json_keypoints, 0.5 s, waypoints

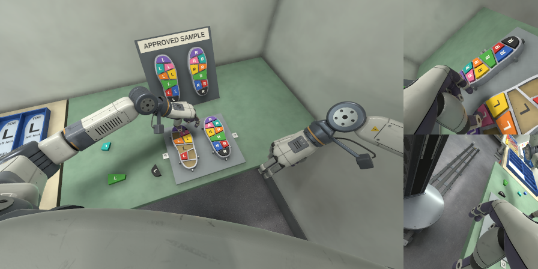R 362 -188 107, 0 1 -100, -49 87 1, 86, tips 15 -4 124, 24 98 126, 6 98 126, -10 40 66, -22 39 60. L 503 128 54, 7 -11 -99, -47 87 -13, 23, tips 16 -21 123, 15 -74 125, 6 -43 74, -10 -40 66, -21 -39 60. Base. Head 10 57. Camera 113 12 627, 53 9 -84, 17 -99 0
{"right": {"points": [362.0, -189.1, 227.3, 388.2, -234.5, 107.0, 336.1, -141.7, 107.7], "thumb": [15.5, -3.7, 124.3], "index": [23.6, 97.6, 125.6], "middle": [6.3, 97.8, 125.5], "ring": [-10.0, 40.5, 65.8], "little": [-21.6, 38.7, 59.8]}, "left": {"points": [494.6, 141.5, 173.1, 492.6, 146.5, 51.3, 512.9, 108.9, 57.0], "thumb": [15.7, -20.6, 123.1], "index": [15.0, -74.1, 125.4], "middle": [6.0, -43.2, 73.9], "ring": [-9.9, -40.4, 65.7], "little": [-21.0, -38.8, 59.6]}, "base": [0.0, 0.0, 0.000], "head": [0.172, 1.001]}

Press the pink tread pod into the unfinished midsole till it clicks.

{"right": {"points": [365.4, -188.9, 226.9, 391.2, -234.4, 106.5, 339.1, -141.5, 107.3], "thumb": [15.5, -4.2, 124.3], "index": [23.5, 97.8, 125.6], "middle": [6.3, 98.5, 125.4], "ring": [-10.0, 40.5, 65.9], "little": [-21.1, 39.8, 58.5]}, "left": {"points": [493.7, 143.5, 179.4, 490.9, 147.9, 57.5, 511.8, 109.0, 63.7], "thumb": [13.8, -18.7, 125.6], "index": [14.9, -73.5, 125.3], "middle": [5.8, -43.4, 73.3], "ring": [-10.0, -40.3, 65.8], "little": [-20.6, -38.9, 59.6]}, "base": [0.3, -0.2, 0.000]}
